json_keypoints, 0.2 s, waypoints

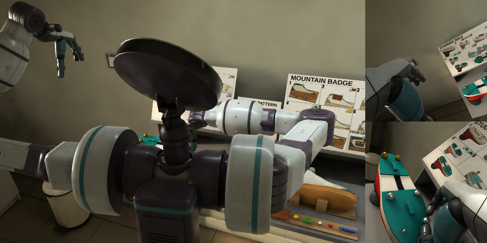R 627 140 207, 1 -1 -100, 84 54 0, 11, tips 24 36 134, 26 80 135, 9 54 93. L 454 520 682, 0 0 -100, -100 0 0, 119, tips 21 14 152, 30 -130 154, 6 -130 154. Base. Camera -634 -244 1216, 79 26 -56, 24 -97 -10
{"right": {"points": [626.0, 141.5, 326.8, 613.9, 132.0, 206.8, 639.8, 148.5, 206.8], "thumb": [24.3, 36.3, 133.6], "index": [26.1, 80.4, 135.5], "middle": [8.9, 54.3, 92.6]}, "left": {"points": [453.8, 520.3, 801.9, 384.3, 520.2, 681.9, 523.3, 520.1, 681.9], "thumb": [21.4, 13.5, 151.9], "index": [29.9, -129.6, 153.6], "middle": [5.8, -130.1, 154.5]}, "base": [0.0, 0.0, 0.000]}

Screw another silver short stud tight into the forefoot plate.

{"right": {"points": [627.0, 142.2, 326.8, 617.5, 130.7, 206.7, 637.0, 154.2, 206.8], "thumb": [24.3, 36.0, 133.6], "index": [26.1, 80.5, 135.4], "middle": [8.9, 54.3, 92.8]}, "left": {"points": [453.5, 521.5, 802.6, 383.9, 521.4, 682.6, 522.9, 521.6, 682.6]}, "base": [0.0, 0.5, 0.000]}
